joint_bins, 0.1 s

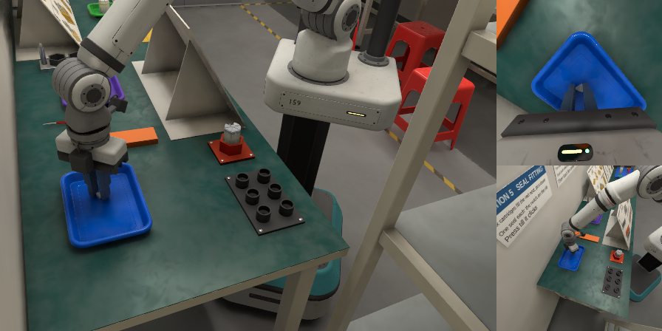R joints 35 53 80 0 47 -31, 584 -366 19, 0 -1 -100, 6 100 -1, 14. Torso joints 488. Camera 1114 -19 579, -77 -10 -62, -20 97 10

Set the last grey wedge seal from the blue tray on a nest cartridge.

128 125 128 128 131 128 26 128
